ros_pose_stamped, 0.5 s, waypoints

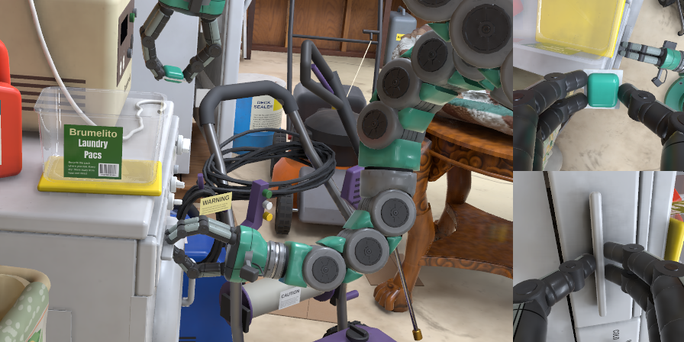R 778 -96 802, 96 25 14, -13 -3 99, 3, tips 0 -10 145, 12 11 146, -12 10 147. L 787 -51 1096, 23 -10 -97, -90 -41 -17, 26, tips 0 25 146, 12 -18 147, -12 -17 146. Camera 497 1088 1379, 13 -93 -34, -98 -17 9
right_pose: {position: {x: 0.7781, y: -0.0959, z: 0.8024}, orientation: {x: 0.401, y: 0.521, z: 0.597, w: 0.461}}
right_gripper: {position: 0.0032}
right_thumb: {thumb_x: 0.0000, thumb_y: -0.0098, thumb_z: 0.1448}
right_index: {index_x: 0.0115, index_y: 0.0106, index_z: 0.1463}
right_middle: {middle_x: -0.0115, middle_y: 0.0104, middle_z: 0.1469}
left_pose: {position: {x: 0.7865, y: -0.0511, z: 1.0959}, orientation: {x: -0.829, y: 0.545, z: -0.125, w: 0.020}}
left_gripper: {position: 0.0256}
left_thumb: {thumb_x: 0.0000, thumb_y: 0.0254, thumb_z: 0.1456}
left_index: {index_x: 0.0115, index_y: -0.0176, index_z: 0.1466}
left_middle: {middle_x: -0.0115, middle_y: -0.0170, middle_z: 0.1465}

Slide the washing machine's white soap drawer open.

right_pose: {position: {x: 0.7189, y: -0.1059, z: 0.8024}, orientation: {x: 0.400, y: 0.520, z: 0.596, w: 0.463}}
right_gripper: {position: 0.0000}
right_thumb: {thumb_x: 0.0000, thumb_y: -0.0010, thumb_z: 0.1409}
right_index: {index_x: 0.0115, index_y: 0.0028, index_z: 0.1435}
right_middle: {middle_x: -0.0115, middle_y: 0.0004, middle_z: 0.1431}
left_pose: {position: {x: 0.7685, y: -0.0643, z: 1.0859}, orientation: {x: -0.692, y: 0.712, z: -0.120, w: 0.023}}
left_gripper: {position: 0.0099}
left_thumb: {thumb_x: 0.0000, thumb_y: 0.0212, thumb_z: 0.1446}
left_index: {index_x: 0.0115, index_y: -0.0134, index_z: 0.1455}
left_middle: {middle_x: -0.0115, middle_y: -0.0137, middle_z: 0.1453}
